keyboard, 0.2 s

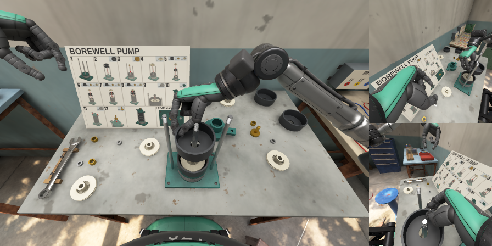R -12 279 203, -31 84 -44, -83 -1 56, 0, tips 15 42 123, 23 52 125, 6 52 124, -10 43 56, -22 41 51. L -288 163 279, 44 84 -32, -57 -1 -82, 17, tips 15 -25 124, 15 -70 126, 6 -44 74, -10 -40 66, -21 -39 60. Base. Head 0 45. Camera 473, 0 78 63, 100 0 0

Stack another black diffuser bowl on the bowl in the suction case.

R> f32 thumb -1 -1 1
